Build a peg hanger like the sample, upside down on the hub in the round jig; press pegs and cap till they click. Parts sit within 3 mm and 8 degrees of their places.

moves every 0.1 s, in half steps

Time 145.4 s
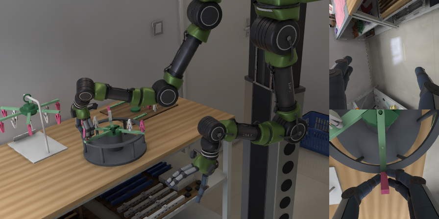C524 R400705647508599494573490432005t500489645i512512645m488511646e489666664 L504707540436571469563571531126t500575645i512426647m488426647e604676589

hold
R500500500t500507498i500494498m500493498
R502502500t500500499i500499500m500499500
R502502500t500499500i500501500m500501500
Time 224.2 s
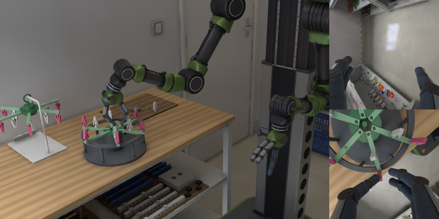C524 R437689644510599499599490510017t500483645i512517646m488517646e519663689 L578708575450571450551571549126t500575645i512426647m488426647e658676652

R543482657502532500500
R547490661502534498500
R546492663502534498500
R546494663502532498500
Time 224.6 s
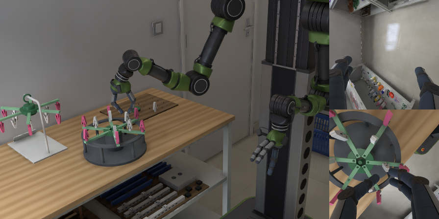C524 R444685670510599497599490491018t500482645i512517646m488517646e527669700 L578707575450571450551571549126t500575645i512426647m488426647e658676652

R546496665502532500500
R546498665502532500500
R546504665502534500500
R546512663502534498500
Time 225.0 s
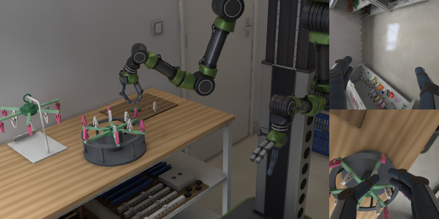C524 R451685696509600496596490474018t500482645i512517646m488517646e535674709 L578707575450571450551571549126t500575645i512426647m488426647e658676652

R547526659502532498500
R545542655502532498500
R545552653502530498500
R543558653502530500500
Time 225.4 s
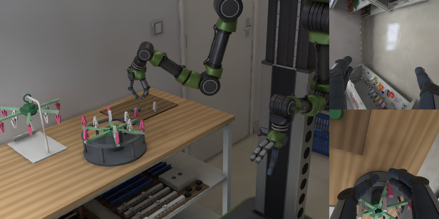C524 R458691721509599494590490457019t500482646i512517646m488517646e544676716 L578707575450571450551571549126t500575645i512426647m488426647e658676652

R543560653502530500500
R543562653502532500500
R543564653502532498500
R544564651502530498500
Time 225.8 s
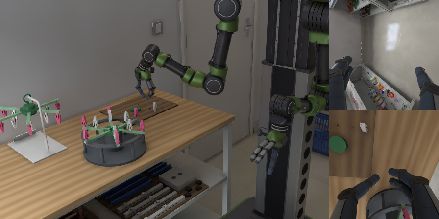C524 R464700745508599493581489443019t500482646i512517646m488517646e550677719 L578707575450571450551571549126t500575645i512426647m488426647e658676652

R542566647502530498500
R541568639502528500500
R535568616504524500500
R526562587504516500500
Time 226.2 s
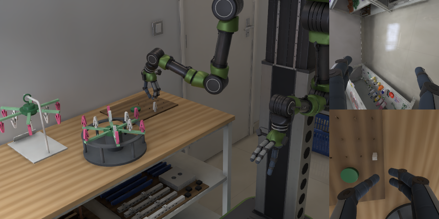C524 R470711767508599492571489431019t500482646i512517646m488517646e552678721 L578707575450571450551571549126t500575645i512426647m488426647e658676652

R517544552502510500500
hold
R503508510
hold
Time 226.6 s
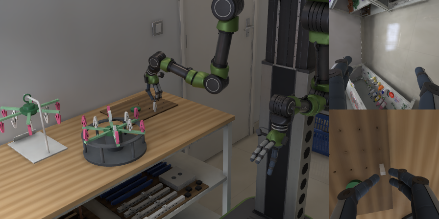C524 R472717773508599492568489428019t500482646i512517646m488517646e553678722 L578707575450571450551571549126t500575645i512426647m488426647e658676652

hold
hold
R502520500
R502542498502498500500
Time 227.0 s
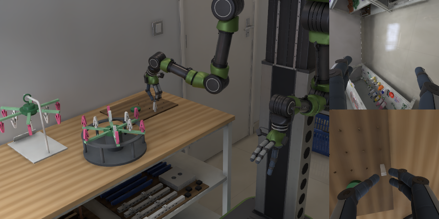C524 R472717773507599492568489428019t500482646i512517646m488517646e553678722 L578707575450571450551571549126t500575645i512426647m488426647e658676652

R504562498
R504568498
R502560498
R502546498500500502500
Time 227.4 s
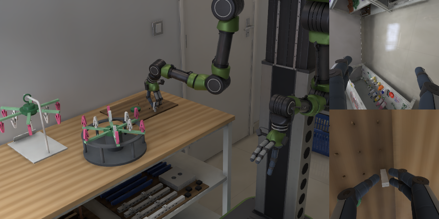C524 R472728773508599493569489428019t500482646i512517646m488517646e554678721 L578707575450571450551571549126t500575645i512426647m488426647e658676652

R502528500
hold
hold
hold
hold
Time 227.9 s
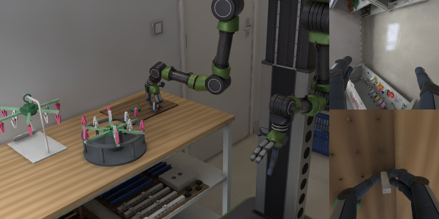C524 R472731773507599493569490428019t500482646i512517646m488517646e555678721 L578707575450571450551571549126t500575645i512426647m488426647e658676652

Rt500505500i500495500m500496500
R502498500500502500500
Rt500505500i500495500m500496500
Rt500505500i500495500m500496500
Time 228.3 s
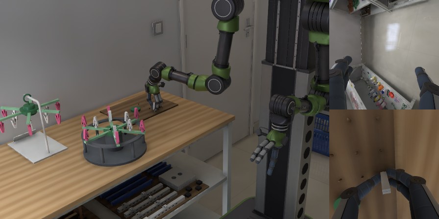C524 R472731773507599493569490428010t500486646i512513647m488514646e555678721 L578707575450571450551571549126t500575645i512426647m488426647e658676652

Rm500496500
Rt500504498i500497499m500498499
Rt500511494i500492496m500492496
R502496500t500515492i500488494m500489495
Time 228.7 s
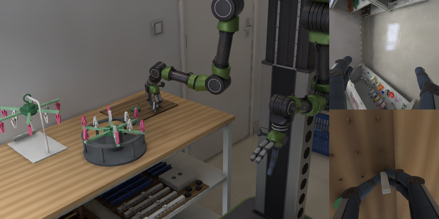C524 R472731773507599493568490428006t500489645i512511646m488513646e555678721 L578707575450571450551571549126t500575645i512426647m488426647e658676652

R502476498t500513494i500490495m500490496
R499454494t500513494i500489495m500489496
R487436471t500514493i500488495m500488495
R471426443t500515493
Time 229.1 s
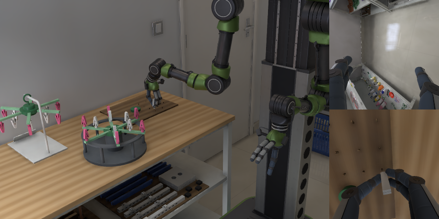C524 R471724771507600493568490428005t500489644i512511646m488512646e554678721 L578707575450571450551571549126t500575645i512426647m488426647e658676652

R454424411i500487495
R442422390m500487495
R438426377
R434428373
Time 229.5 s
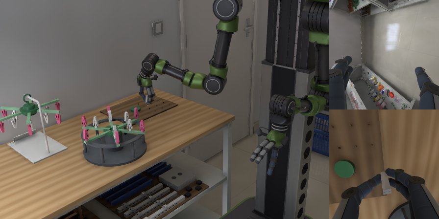C524 R462712754507600493568490428005t500489644i512511646m488512646e551677720 L578707575450571450551571549126t500575645i512426647m488426647e658676652

R434430371
R434430369
R434430369
R432432369
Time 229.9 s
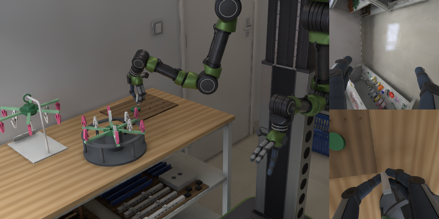C524 R453703737507600493568490428005t500489644i512511646m488512646e541676718 L578708575450571450551571549126t500575645i512426647m488426647e658676652

R432432369
R432434369
R433434367t500509497m500495498
R435434367t500505498i500491496m500498499
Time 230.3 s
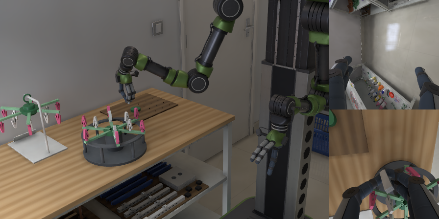C524 R440692713507600493568490428000t500492644i512510646m488508645e528671713 L578708575450571450551571549126t500575645i512426647m488426647e658676652

R435436367t500505498
R433442367t500505498m500498499
R431460363i500492497
R429482361t500505498
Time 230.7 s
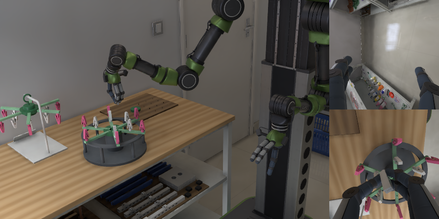C524 R429684692507599493568490428001t500491644i512510646m488509645e515664704 L578708575450571450551571549126t500575645i512426647m488426647e658676652

R429506361m500498499
R429524361t500506498i500491496m500497499
R435544367i500490496m500496499
R440562378t500508496m500495498
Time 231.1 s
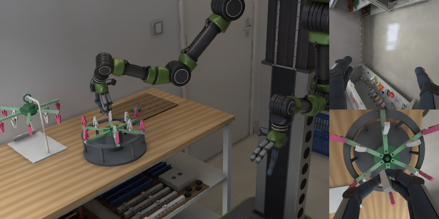C524 R417688670508599493568490428001t500491644i512510646m488508645e504654693 L578708575450571450551571549126t500575645i512426647m488426647e658676652

R450574399t500508497
R461574422i500490496
R477558452m500496499
R488538475t500507497
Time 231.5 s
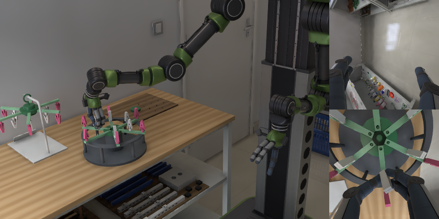C524 R411699658508599493568490428001t500491644i512510646m488508645e498644685 L578708575450571450551571549126t500575645i512426647m488426647e658676652

R497520492m500497499
Rt500505498i500491496m500498499
Rt500503499i500493497m500500499
Rt500502499
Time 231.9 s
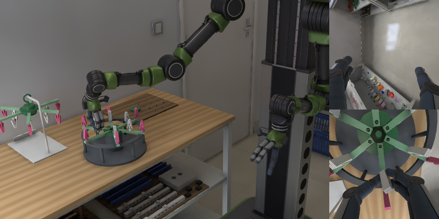C524 R411701657507599493568490428002t500491644i512510646m488509645e498643685 L578707575450571450551571549126t500575645i512426647m488426647e658676652

Rm500499500
Rt500504499
Rt500505498i500493497m500498500
R504498500500508502500
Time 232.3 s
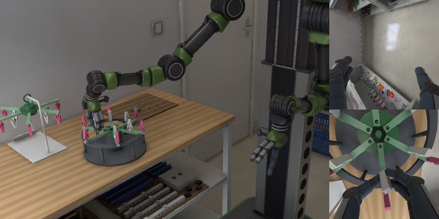C524 R411701657507599493568490428002t500490645i512510646m488509645e498644685 L578708575450571450551571549126t500575645i512426647m488426647e658676652

R504498500500516502500
R502500500500524502500
R502500502500528502500t500504499
R502500502502528504500m500499499
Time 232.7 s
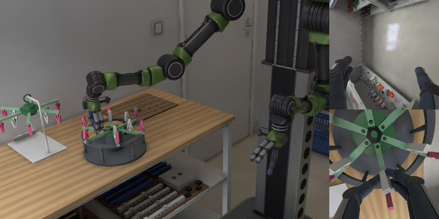C524 R411701657505600492559490420002t500490645i512510646m488509645e497643684 L578708575450571450551571549126t500575645i512426647m488426647e658676652

R502500502502528504500
R502500502500528504500t500504499
R502500502500528504500
R502500502500530504500t500503499i500494498
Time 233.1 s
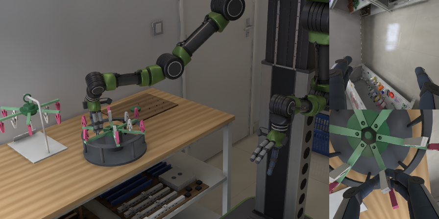C524 R410702658502600491548492413002t500490645i512510646m488509645e496641684 L578708575450571450551571549126t500575645i512426647m488426647e658676652

R502500502500528504500m500500501
R502500502500528502500
R502500502500526502500
R502500500500520502500t500502499
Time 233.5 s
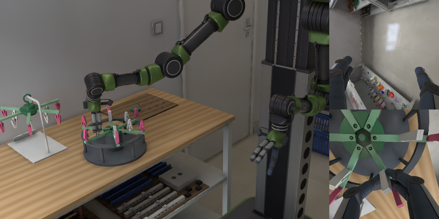C524 R410702658499600491533492406002t500490645i512510646m488509646e495640683 L578708575450571450551571549126t500575645i512426647m488426647e658676652

R502504500i500495498
R504506500i500496498m500501499
R502508500
Rm500501500
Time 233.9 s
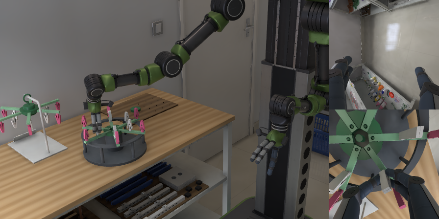C524 R410703658498600491529492405003t500490645i512510646m488510645e495639683 L578708575450571450551571549126t500575645i512426647m488426647e658676652

Ri500494498m500499500
R504502502t500504499
Ri500493498m500498500
Rt500505498
